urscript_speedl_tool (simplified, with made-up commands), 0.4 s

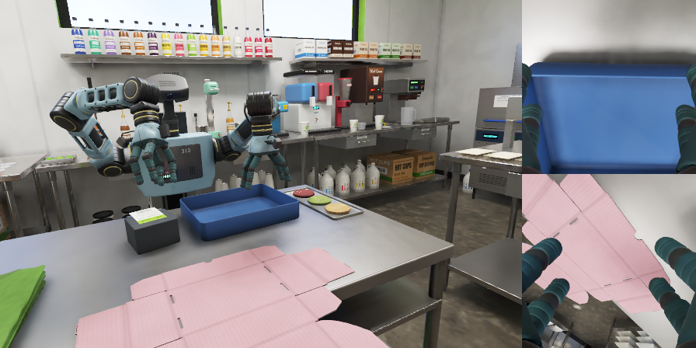R -260 174 718, 18 92 -34, 23 30 93, 69, tips 19 -43 131, 19 42 131, -19 42 131, -19 -42 131. L 4 232 869, 3 100 -5, -88 1 -47, 112, tips 19 66 131, 19 -66 131, -19 -66 131, -19 66 131. Base. Camera 390, -1 24 97, 100 5 0

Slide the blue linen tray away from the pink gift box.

right: speedl(in_tool([0.025, -0.077, 0.072, 0.12, -0.28, -0.66]), a=5)
right: rq_move(96)
right: set_thumb([0.000, 0.000, 0.000])
right: set_index([0.000, 0.000, 0.000])
right: set_middle([0.000, 0.000, 0.000])
right: set_ring([0.000, 0.000, 0.000])
left: speedl(in_tool([0.029, 0.058, 0.053, 0.00, 0.02, 0.00]), a=5)
left: rq_move(0)
left: set_thumb([0.000, 0.000, 0.000])
left: set_index([0.000, 0.000, 0.000])
left: set_middle([0.000, 0.000, 0.000])
left: set_ring([0.000, 0.000, 0.000])
set_base([0.000, 0.000, 0.000])
